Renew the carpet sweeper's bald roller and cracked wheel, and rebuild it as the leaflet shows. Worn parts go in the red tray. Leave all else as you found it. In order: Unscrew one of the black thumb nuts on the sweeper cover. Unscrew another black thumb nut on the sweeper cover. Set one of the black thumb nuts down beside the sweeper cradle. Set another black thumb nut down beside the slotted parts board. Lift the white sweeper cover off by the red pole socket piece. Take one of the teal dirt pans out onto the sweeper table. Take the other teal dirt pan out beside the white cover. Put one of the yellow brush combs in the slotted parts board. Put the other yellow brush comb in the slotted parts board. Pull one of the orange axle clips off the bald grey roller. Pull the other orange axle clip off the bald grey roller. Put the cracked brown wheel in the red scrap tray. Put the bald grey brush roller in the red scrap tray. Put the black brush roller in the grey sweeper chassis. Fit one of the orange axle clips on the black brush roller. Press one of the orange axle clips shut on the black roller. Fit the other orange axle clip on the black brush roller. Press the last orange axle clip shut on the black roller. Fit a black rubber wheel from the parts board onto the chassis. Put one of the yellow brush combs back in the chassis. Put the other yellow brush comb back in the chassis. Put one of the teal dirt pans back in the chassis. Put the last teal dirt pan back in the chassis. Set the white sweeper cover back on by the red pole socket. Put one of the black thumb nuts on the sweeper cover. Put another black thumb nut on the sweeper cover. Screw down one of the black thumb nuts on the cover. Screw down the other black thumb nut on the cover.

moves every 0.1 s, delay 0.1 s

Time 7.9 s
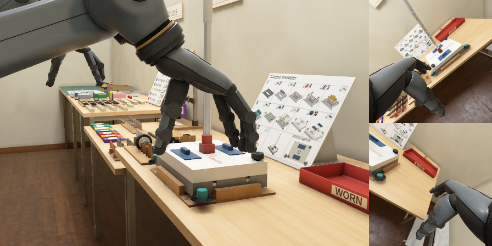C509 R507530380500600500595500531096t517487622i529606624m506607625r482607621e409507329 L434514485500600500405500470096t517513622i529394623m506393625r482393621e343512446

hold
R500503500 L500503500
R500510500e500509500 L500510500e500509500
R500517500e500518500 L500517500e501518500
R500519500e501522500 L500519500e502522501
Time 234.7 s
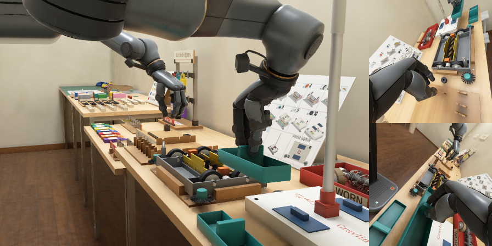C509 R529541427499600499467501594006t516534623i524557625m506558624r486543556e480485342 L490540541499600500410500544016t516469624i525437624m506437624r487460566e392451570

R491500551
R493500552
R495500552501499499500
R497500552501498500500
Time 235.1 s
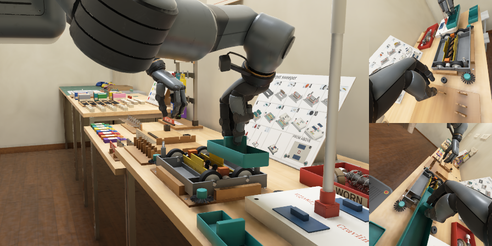C509 R526541449500600499466501594006t516534623i524557625m506558624r486543556e488492354 L490540541500600500410500544016t516469624i525437624m506437624r487460566e392451570

R499499553500498500500
R501499552500498500500
R502500552501498500500
R503500552501498500500
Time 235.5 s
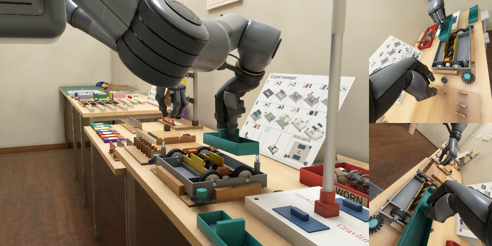C509 R526541472499600499463500593006t516534623i524557625m506558624r486543556e496496373 L490540541499600500410500544016t516469624i525437624m506437624r487460566e392451570

R503502550500498500500
R502506545500498500500
R501515531
R501523516
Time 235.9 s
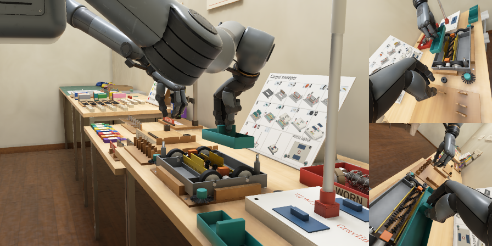C509 R526544491498600498461501592006t516534623i524557625m506558624r486543556e501496391 L490541542499600500410500544016t516470624i525437624m506437624r487460566e392451570

R501525505
R500521500
R500513499
R500506500t505522492
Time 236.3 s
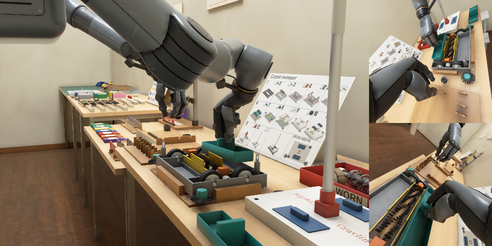C509 R526552493499600499461501592006t516534623i524557625m506558624r486543556e499498393 L490540541500600500410500544016t516469624i525437624m506437624r487460566e392451570

R500502500
hold
hold
hold
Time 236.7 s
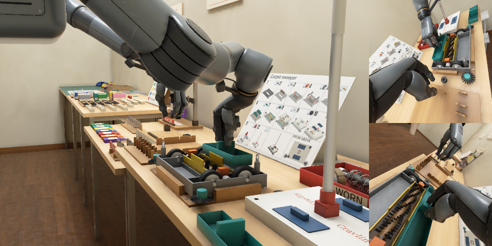C509 R526553493499600499461500592006t517534624i524557625m506557624r486543556e499498394 L490540541500600500410500544016t516469624i525437624m506437624r487460566e392451570

hold
hold
hold
hold
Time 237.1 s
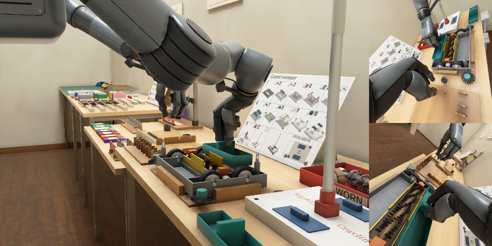C509 R526553493499600499461500592006t517534624i524557625m506557624r486543556e499498393 L490540541500600500410500544016t516469624i525437624m506437624r487460566e392451570

R501500499503500500500
R503500497508500500500
R503501497508500500500
R502501498505500500500
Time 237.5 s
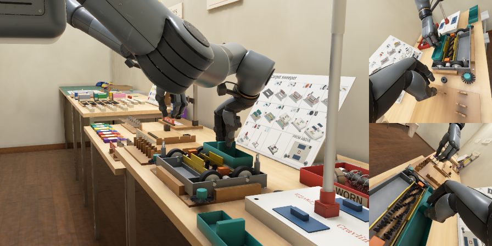C509 R527554492499600507461493592006t517534624i524557625m506557624r486543556e497500391 L490540541500600500410500544016t516469624i525437624m506437624r487460566e392451570

R500502500
R500502500
R500503500
R500503499
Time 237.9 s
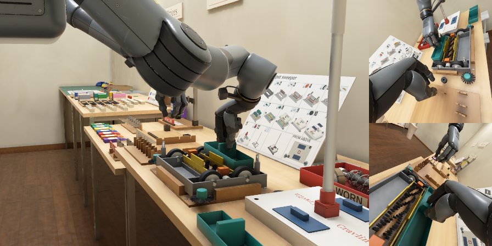C509 R527555492499600509461491592006t517534624i524557625m506557624r486543556e497500390 L490540541500600500410500544016t516469624i525437624m506437624r487460566e392451570

R500502498499500500500
R501501498
R501502500498500499500
R500503501497500499500
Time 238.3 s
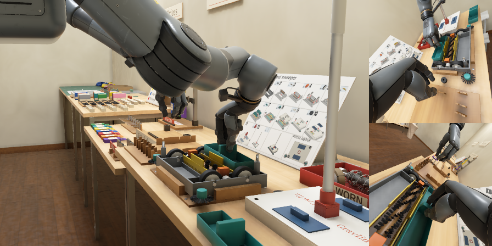C509 R528556492499600507461493592006t517534624i524557625m506557624r486543556e497500391 L490540541500600500410500544016t516469624i525437624m506437624r487460566e392451570

R499503502497500499500
R500502502
R501503502499500499500
R501504501
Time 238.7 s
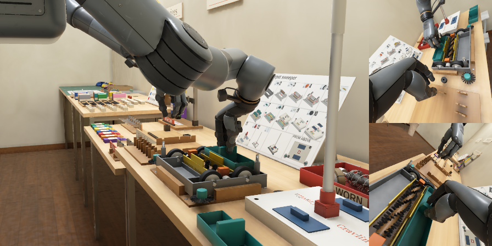C509 R528557492500600504461497592006t517534624i524557625m506557624r486543556e497500393 L490540541500600500410500544016t516469624i525437624m506437624r487460566e392451570

R501504501
R500505501
R500505500
R500506499
